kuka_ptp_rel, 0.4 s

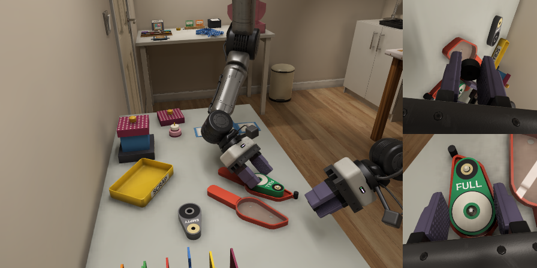R joints -31 16 -17 99 67 -60 78, 142 -94 39, -2 81 -58, 100 2 1, 54. L joints -26 30 -43 110 -20 -17 111, 204 78 85, 60 -56 -57, 37 -44 82, 22. Torso joints 654. Base. Camera 703 209 519, -65 -58 -49, -65 76 -3

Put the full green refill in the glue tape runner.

R: PTP_REL {A1 0.28, A2 -0.16, A3 -0.06, A4 -0.83, A5 0.24, A6 0.16, A7 -0.59}
R: GRIP(70.6)
L: GRIP(0.0)
